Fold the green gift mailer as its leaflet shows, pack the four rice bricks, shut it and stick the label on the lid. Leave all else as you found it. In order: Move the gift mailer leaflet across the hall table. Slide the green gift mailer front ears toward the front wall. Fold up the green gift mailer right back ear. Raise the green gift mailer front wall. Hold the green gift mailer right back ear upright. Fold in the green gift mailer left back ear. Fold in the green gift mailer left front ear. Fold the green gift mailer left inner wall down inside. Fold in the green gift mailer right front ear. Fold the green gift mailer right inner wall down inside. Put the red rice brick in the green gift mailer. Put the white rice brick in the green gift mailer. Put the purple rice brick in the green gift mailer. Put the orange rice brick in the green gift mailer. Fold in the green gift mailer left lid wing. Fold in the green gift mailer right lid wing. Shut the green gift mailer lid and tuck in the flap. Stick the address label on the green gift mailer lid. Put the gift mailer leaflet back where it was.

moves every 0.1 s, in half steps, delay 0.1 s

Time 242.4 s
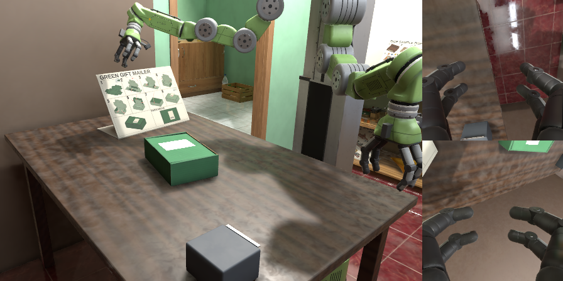C521 R412550612487573433562453437045t518468634i518529630m482529630r482471630e495519645 L605589436500600500545500411076t519546646i518454646m482454646r482546647e605546511

R504500502i500502501r500498501
R504500500
hold
hold
hold
hold
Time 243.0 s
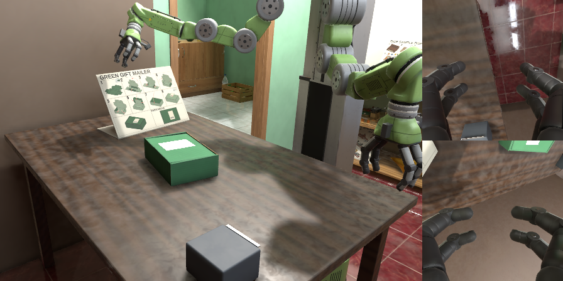C521 R412550611487573433562453437047t518468631i518531631m482532631r482469631e496519645 L605589436500600500545500411076t519546646i518454646m482454646r482546647e605546511

B497494500
B493483500
B487470500
B482459500
B477450500
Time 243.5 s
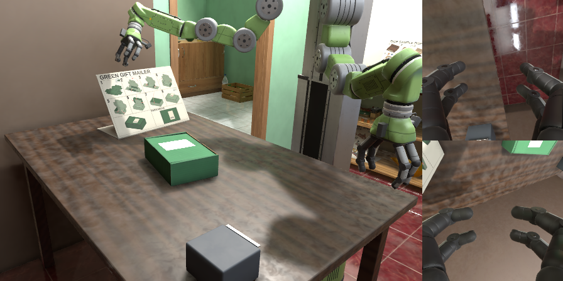C521 R412550619487573433562454437047t518468631i518531631m482532631r482469631e495519651 L605590444500600501545501411076t519546646i518454646m482454646r482546647e605546517

B475444500
B473440500
R502498496 B473439499
B473440500
B476445500
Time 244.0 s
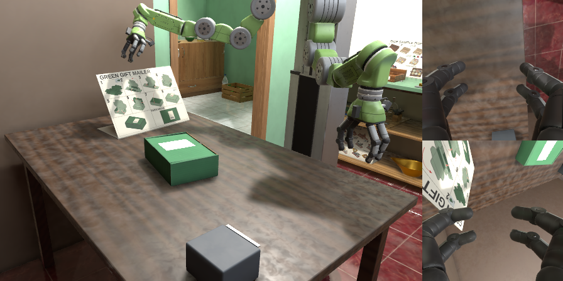C521 R410550653487573433562453437047t518468631i518531631m482532631r482469631e494519682 L603589477500600500545500411076t519546646i518454646m482454646r482546647e603546548

B479453500
B483462499
B488473500
B494486500
hold
